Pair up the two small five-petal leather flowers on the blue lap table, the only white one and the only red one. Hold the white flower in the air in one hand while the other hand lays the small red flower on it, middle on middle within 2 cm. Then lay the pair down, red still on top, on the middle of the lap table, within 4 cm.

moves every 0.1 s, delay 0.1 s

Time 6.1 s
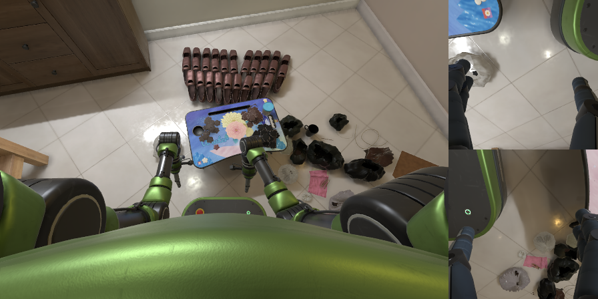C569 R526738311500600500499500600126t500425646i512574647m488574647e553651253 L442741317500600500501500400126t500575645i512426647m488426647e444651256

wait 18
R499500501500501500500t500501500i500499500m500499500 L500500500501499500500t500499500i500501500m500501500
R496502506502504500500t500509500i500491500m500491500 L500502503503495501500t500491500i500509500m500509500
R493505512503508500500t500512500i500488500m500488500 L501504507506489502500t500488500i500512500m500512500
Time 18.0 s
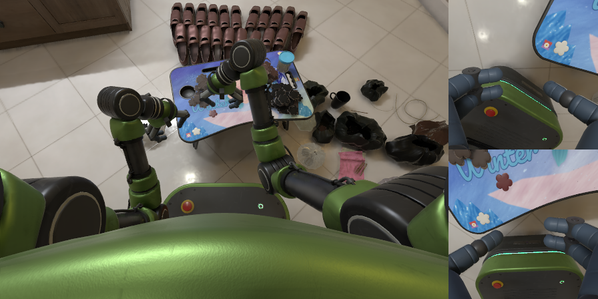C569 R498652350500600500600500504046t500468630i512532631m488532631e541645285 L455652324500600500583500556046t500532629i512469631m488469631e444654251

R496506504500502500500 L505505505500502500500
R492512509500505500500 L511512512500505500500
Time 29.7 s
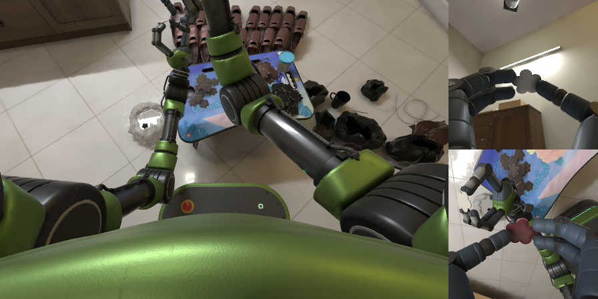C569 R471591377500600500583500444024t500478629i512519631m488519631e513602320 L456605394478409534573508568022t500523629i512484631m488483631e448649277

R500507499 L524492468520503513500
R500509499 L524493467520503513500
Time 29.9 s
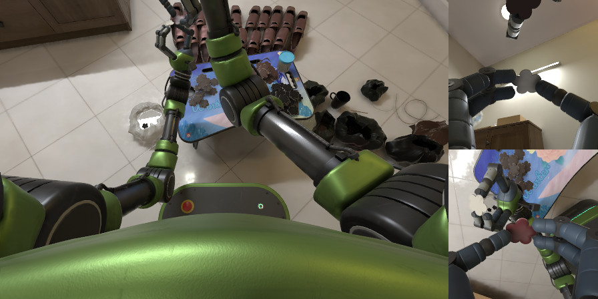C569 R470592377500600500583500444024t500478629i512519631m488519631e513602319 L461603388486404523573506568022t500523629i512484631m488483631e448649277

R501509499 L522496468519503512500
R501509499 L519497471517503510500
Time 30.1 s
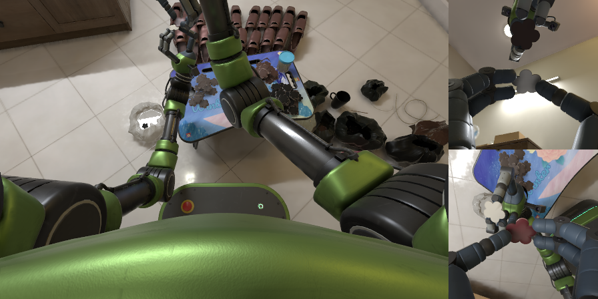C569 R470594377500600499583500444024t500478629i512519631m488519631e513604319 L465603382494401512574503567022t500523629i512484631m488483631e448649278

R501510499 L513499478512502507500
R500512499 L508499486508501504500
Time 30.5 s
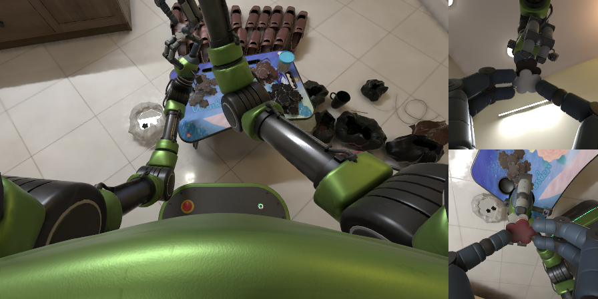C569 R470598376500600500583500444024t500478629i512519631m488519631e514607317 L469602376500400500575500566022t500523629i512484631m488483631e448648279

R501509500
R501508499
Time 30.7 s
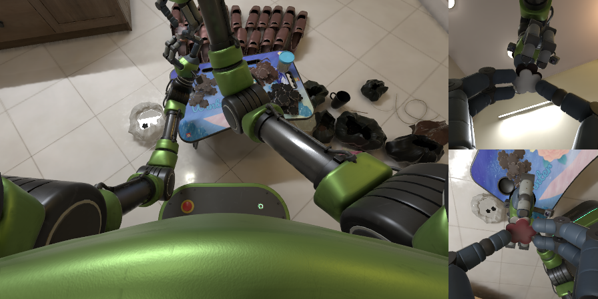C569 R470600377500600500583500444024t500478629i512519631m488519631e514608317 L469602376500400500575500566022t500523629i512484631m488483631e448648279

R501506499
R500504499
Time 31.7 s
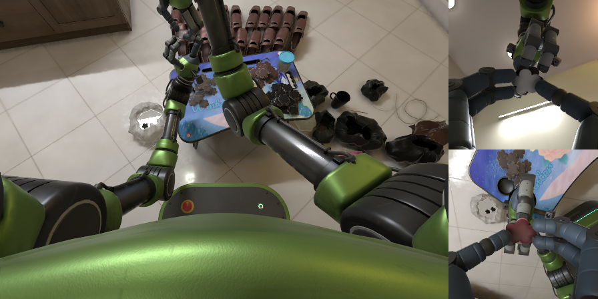C569 R470602376500600500583500444024t500478629i512519631m488519631e515609316 L469602376500400500575500566022t500522629i512483631m488483631e448648279

hold
hold
Rt500503499i500498499m500497499
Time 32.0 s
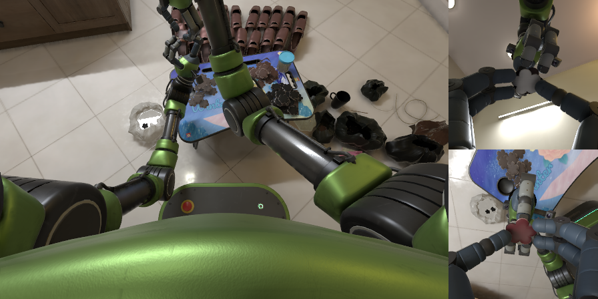C569 R470602376500600500583500444024t500478629i512519631m488519631e515609316 L469602376500400500575500566022t500522629i512483631m488483631e448648278

Rt500501500i500499500m500499500
Rt500499500i500501500m500501500
Rt500498500i500503500m500503500
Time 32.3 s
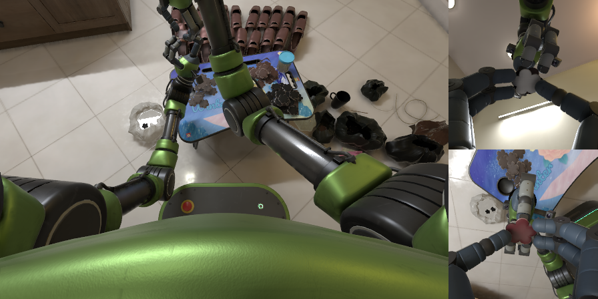C569 R470602376500600500583500444024t500478629i512519631m488519631e515609316 L469602376500400500575500566022t500522629i512483631m488483631e448648278

Rt500495500i500507500m500506500
Rt500491500i500511500m500511500
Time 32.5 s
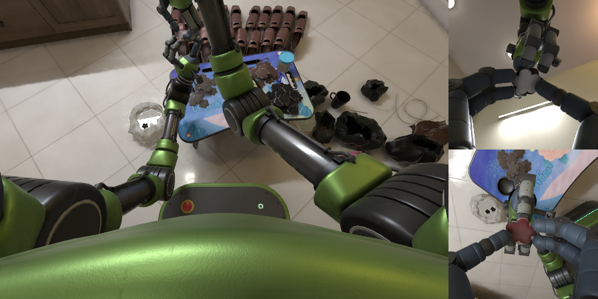C569 R470602376500600500583500444027t500476629i512520631m488521631e515609316 L469602376500400500575500566022t500522629i512483631m488483631e448648278

Rt500493500m500509500
hold
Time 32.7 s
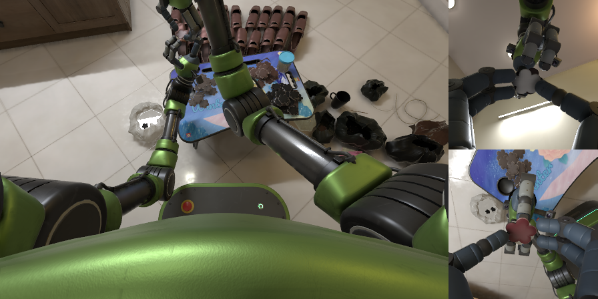C569 R470602376500600500583500444038t500471629i512527631m488527631e515609316 L469602376500400500575500566022t500522629i512483631m488483631e448648278

hold
hold
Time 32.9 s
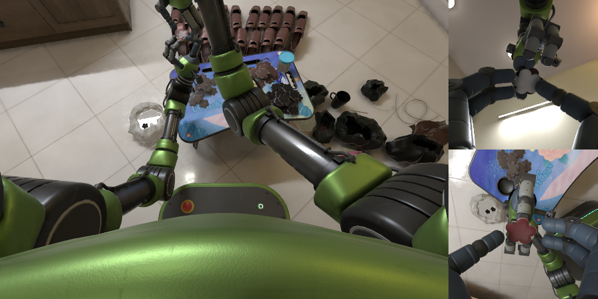C569 R470602376500600500583500444045t500469629i512531631m488531631e515609316 L469602376500400500575500566022t500522629i512483631m488483631e448648278

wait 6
R501500500
R500504499499500498500
R499508499498500497500
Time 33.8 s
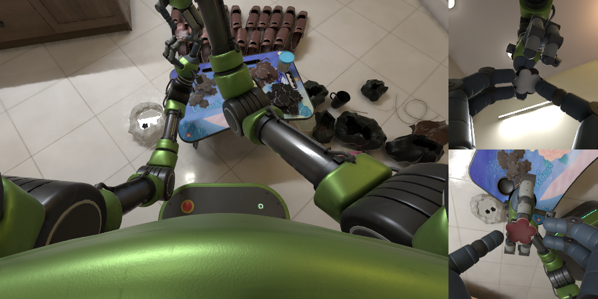C569 R471602377500600499583499444045t500469629i512531631m488531631e515609316 L469602376500400500575500566022t500522629i512483631m488483631e448648278

R498510499497500496500
R498510499497500495500
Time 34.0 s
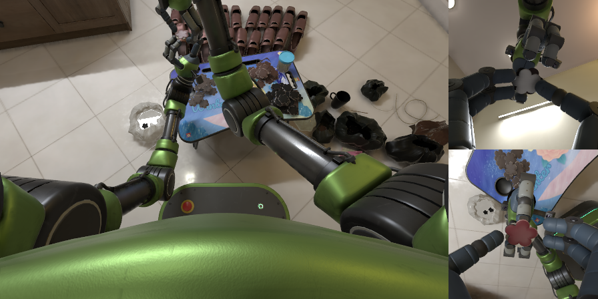C569 R470604376503600497583496444045t500469629i512531631m488531631e514609316 L469602376500400500575500566022t500522629i512483631m488483631e448648278

R499509499498500496500 Lt500496498i500503498
R499508499498500496500
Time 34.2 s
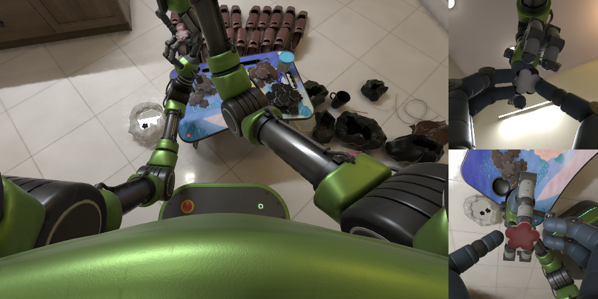C569 R470606376506600496583493444045t500469629i512531631m488531631e513609316 L469602376500400500575500566022t500522629i512483631m488483631e448648278

hold
hold
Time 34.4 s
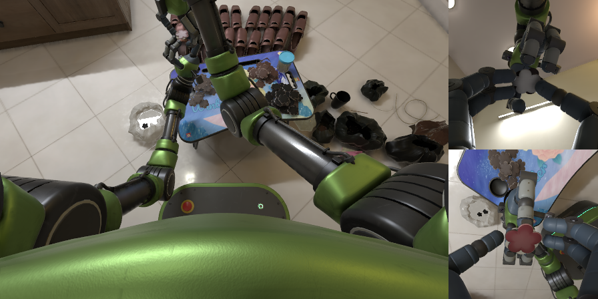C569 R470607376508600495583490444045t500469629i512531631m488531631e513609316 L469602376500400500575500566022t500522629i512483631m488483631e448648278

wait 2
Rt500508501i500491500m500491500
Rt500501500i500499499m500499499
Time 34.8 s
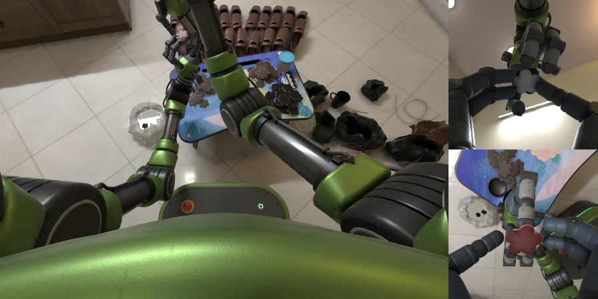C569 R470607376508600494583490444044t500469629i512530631m488530631e513609316 L469602376500400500575500566022t500522629i512483631m488483631e448648278

Rt500501499i500498499m500498499
Rt500505500i500495500m500495500
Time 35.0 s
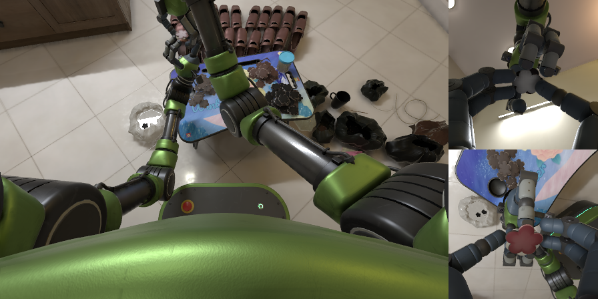C569 R470607376508600495583490444038t500472629i512527630m488527631e513609316 L469602376500400500575500566022t500522629i512483631m488483631e448648278

Rt500505500i500495500m500495500
Rm500495500
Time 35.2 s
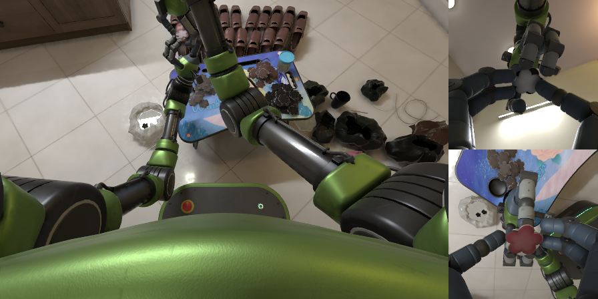C569 R470607376508600495583490444034t500474629i512525630m488525631e513609316 L469602376500400500575500566022t500522629i512483631m488483631e448648278

Rt500502500m500498500
Ri500499500
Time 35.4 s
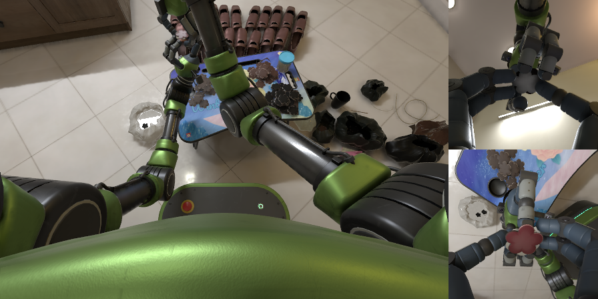C569 R470607376508600495583490444026t500478629i512521630m488521630e513609316 L469602376500400500575500566022t500522629i512483631m488483631e448648278

Rt500503500i500497500m500497500
Rt500501500i500499500m500499500
Rt500501500i500499500m500499500
Rt500501500m500499500
Ri500499500
hold
Rt500501500m500499500
hold
Ri500499500
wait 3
Lt500498499i500501499m500502499
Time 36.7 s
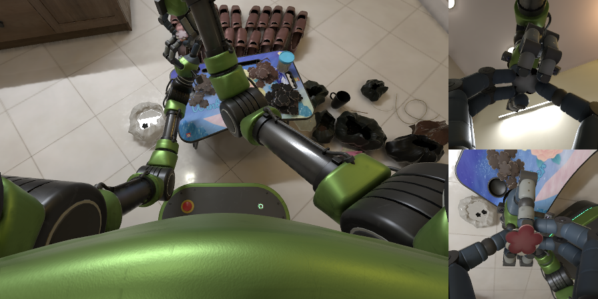C569 R470607376508600495583490444022t500480629i512520630m488519630e513609316 L469602376500400500575500566022t500522629i512483631m488483631e448648278

Lt500501500i500501500m500501500
Lt500502500i500498500m500498500
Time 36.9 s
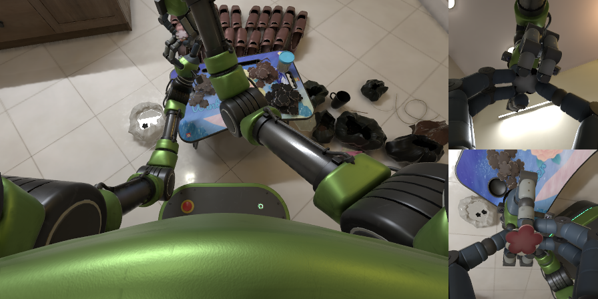C569 R470607376508600495583490444022t500480629i512520630m488519630e513609316 L469602376500400500575500566022t500523629i512483631m488483631e448648278

Li500497500m500497500
Lt500502500
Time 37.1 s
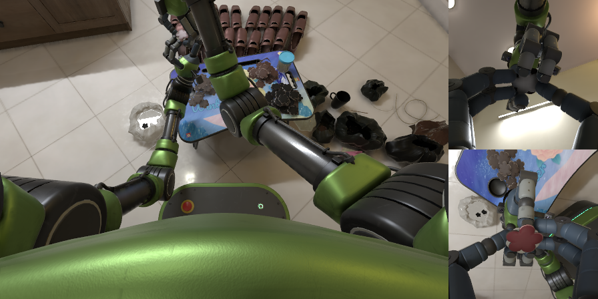C569 R470607376508600495583490444022t500480629i512520630m488519630e513609316 L469602376500400500575500566023t500523629i512483631m488483631e448648278

hold
hold
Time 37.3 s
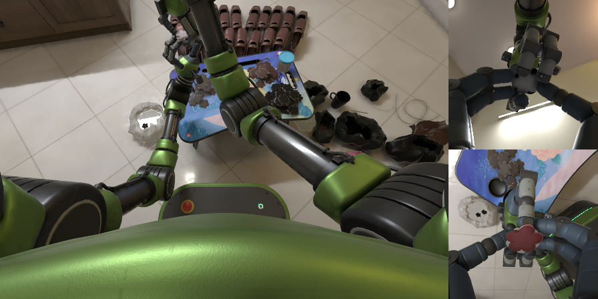C569 R470607376508600495583490444022t500480629i512520630m488519630e513609316 L469602376500400500575500566026t500524629i512481631m488481631e448648278

hold
hold
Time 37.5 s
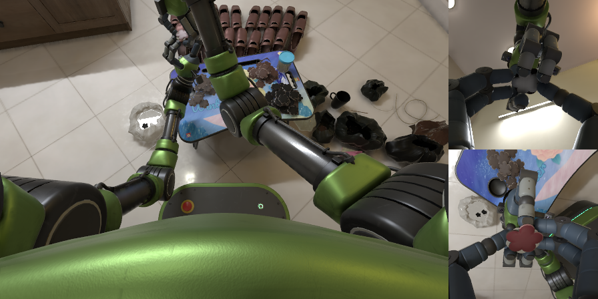C569 R470607376508600495583490444022t500480629i512520630m488519630e513609316 L469602376500400500575500566027t500525629i512481631m488480631e448648278

R501498500
R501496500
hold
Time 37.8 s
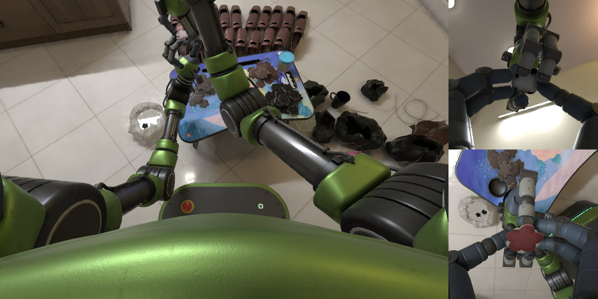C569 R470607376508600495583490444022t500480629i512520630m488519630e513608316 L469602376500400500575500566027t500525629i512481631m488480631e448648278

R500496499
hold
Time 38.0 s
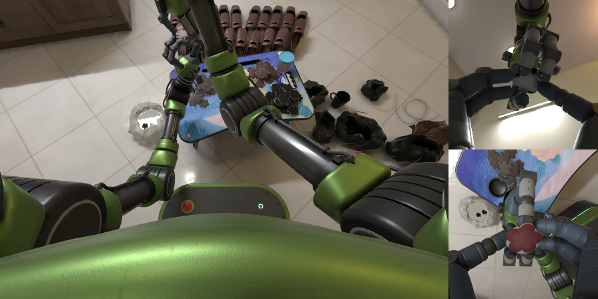C569 R470607376508600495583490444022t500480629i512520630m488519630e513608316 L469602376500400500575500566027t500525629i512481631m488480631e448648278

hold
Lt500499500i500498500m500498500
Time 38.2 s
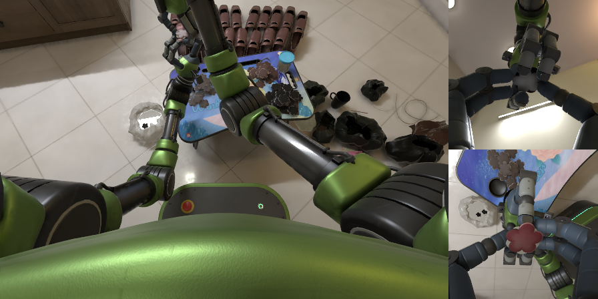C569 R470606376508600495583490444022t500480629i512519630m488519630e513608316 L469602376500400500575500566028t500525629i512480631m488480631e448648278

Lt500498500
hold
Lt500507500i500491500m500491500
Lt500509500i500490500m500490499
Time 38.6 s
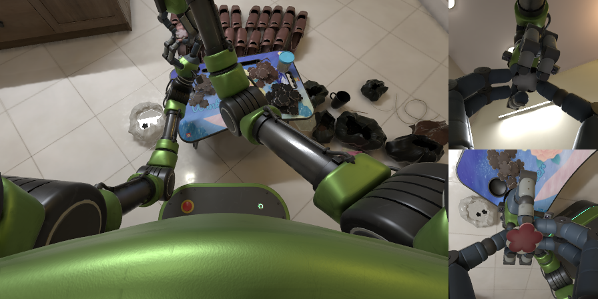C569 R470606376508600495583490444022t500480629i512519630m488519630e513608316 L469602376500400500575500566028t500524629i512479631m488478631e448648278

R501497499
R501494499
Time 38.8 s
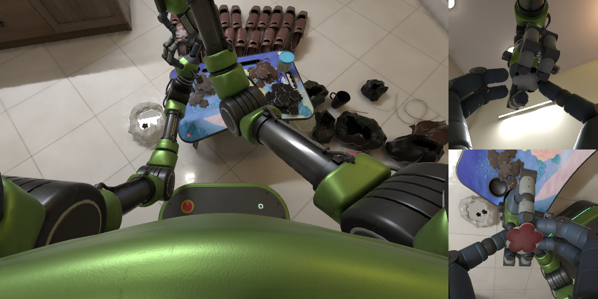C569 R470606376508600495583490444022t500480629i512519630m488519630e513608316 L469602376500400500575500566042t500530629i512472631m488471631e448648278

R501491499 Lm500498500
R500489500
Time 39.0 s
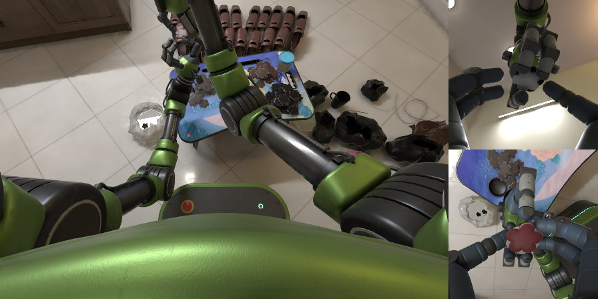C569 R470605376508600495583490444022t500480629i512519630m488519630e512607316 L469602376500400500575500566046t500532629i512469631m488469630e448648278

R502486501
R506483503
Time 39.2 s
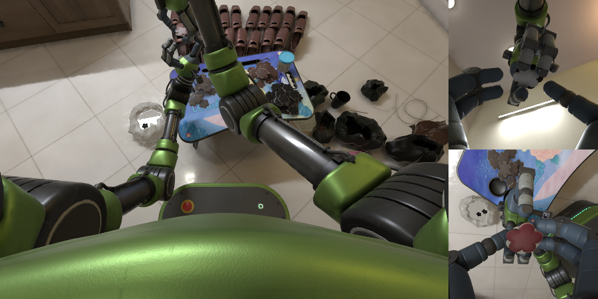C569 R470603376508600494583490444022t500480629i512519630m488519630e512606317 L469602376500400500575500566046t500532629i512469631m488469630e448648278

R513484507
R522488512
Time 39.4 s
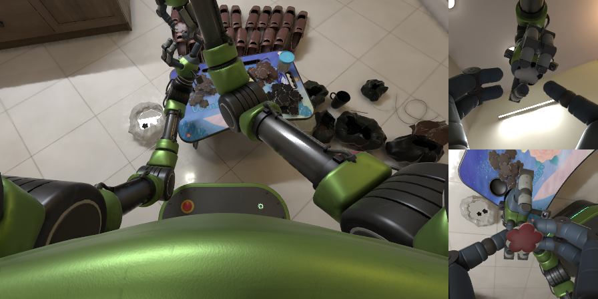C569 R471600377508600495583490444022t500480629i512519630m488519630e513604318 L469602376500400500575500566046t500532629i512469631m488469630e448648278

R531495518
R539504523
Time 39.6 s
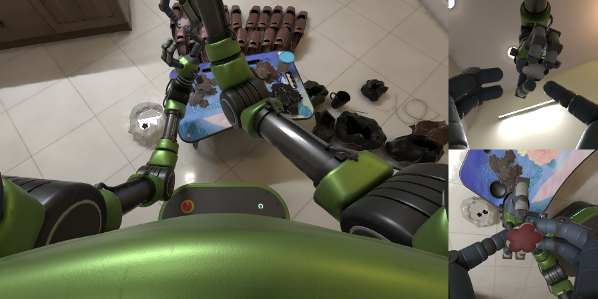C569 R475599379508600495583490444022t500480629i512519630m488519630e515603321 L469602376500400500575500566046t500532629i512469631m488469630e448648279

R545515525
R548526527
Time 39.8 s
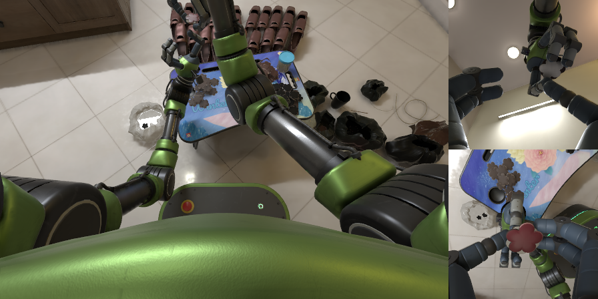C569 R482600384508600494583490444022t500480629i512519630m488519630e520604322 L469602376500400500575500566046t500532629i512469631m488469630e448648278

R548534526
R546541524
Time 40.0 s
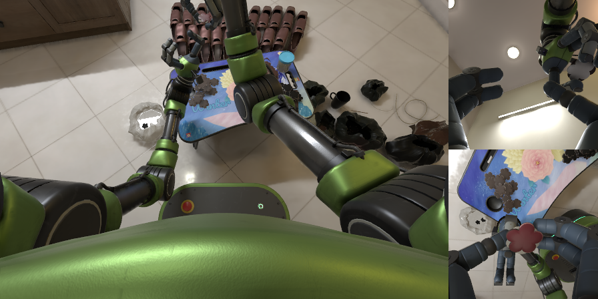C569 R490604388508600494583490444022t500480629i512519630m488519630e526606323 L469602376500400500575500566046t500532629i512469631m488469630e448648278

R542547521
R538552518
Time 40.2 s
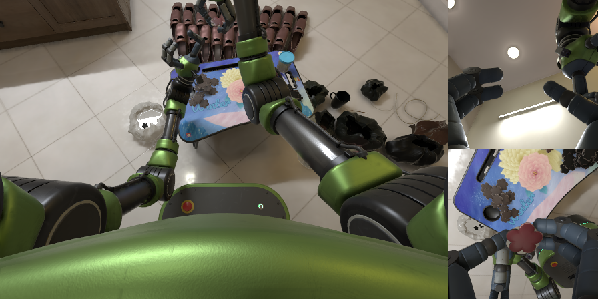C569 R498612393508600494583490444022t500480629i512519630m488519630e531610323 L469602376500400500575500566046t500532629i512469631m488469630e448648278

R534556514
R530558511
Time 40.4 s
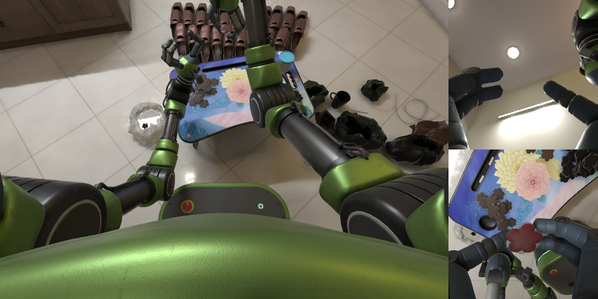C569 R505621396508600494583490444022t500480629i512519630m488519630e535615321 L469602376500400500575500566046t500532629i512469631m488469630e448648278

R526561508
R521563505
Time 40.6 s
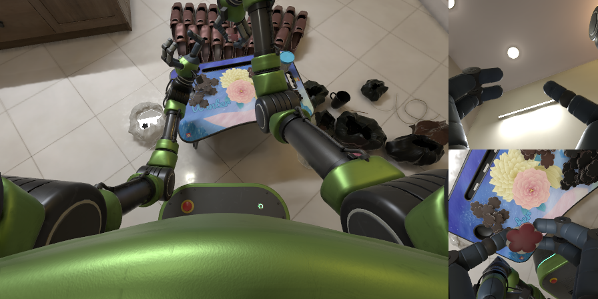C569 R510632398508600494583490444022t500480629i512519630m488519630e538619318 L469602376500400500575500566046t500532629i512469631m488469630e448648278

R517564501
R513565498
